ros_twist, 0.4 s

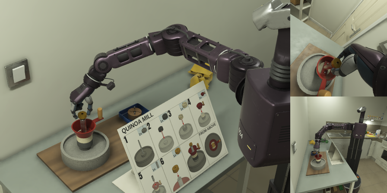R 538 -437 202, -1 -1 -100, 96 29 -1, 20, tips 12 16 104, 12 62 105, 6 36 62, -8 34 55, -18 33 49. Base. Camera 577 884 1175, -16 -81 -57, -98 19 1

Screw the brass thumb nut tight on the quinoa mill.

twist: {linear: {x: 0.002, y: 0.001, z: 0.000}, angular: {x: 0.00, y: -0.02, z: 0.65}}
gripper: {position: 0.001}
thumb: {thumb_x: 0.003, thumb_y: 0.017, thumb_z: -0.005}
index: {index_x: 0.005, index_y: -0.019, index_z: -0.005}
middle: {middle_x: 0.000, middle_y: 0.000, middle_z: -0.003}
ring: {ring_x: 0.000, ring_y: 0.001, ring_z: -0.002}
little: {little_x: -0.001, little_y: 0.000, little_z: -0.003}
cmd_vel: {linear: {x: 0.000, y: 0.000}, angular: {z: 0.000}}
